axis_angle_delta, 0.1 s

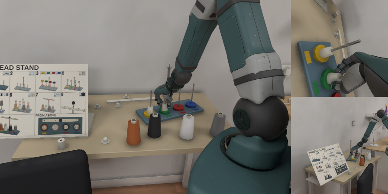R 477 -262 840, -3 -38 -93, 100 -9 0, 23, tips 15 27 125, 23 66 126, 7 66 125. Base. Camera 22 497 1309, 54 -72 -44, -79 -61 3

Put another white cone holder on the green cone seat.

position: 0.0 0.0 0.0; gripper: 3.5; thumb: 0.0 -0.6 0.0; index: 0.0 0.7 0.0; middle: 0.0 0.7 0.0
base: 0.0 0.0 0.0
